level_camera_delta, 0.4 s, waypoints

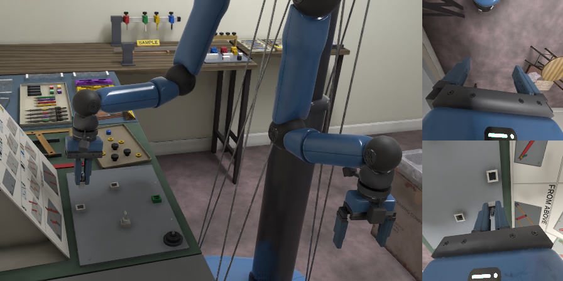R -310 734 1156, -6 99 -15, -92 -11 -37, 15. L 387 666 867, 0 100 0, 99 0 15, 94. Base. Camera 1604, 3 45 89, 100 -7 0

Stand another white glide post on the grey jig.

R508505443497506501496 L500500500 B500499500
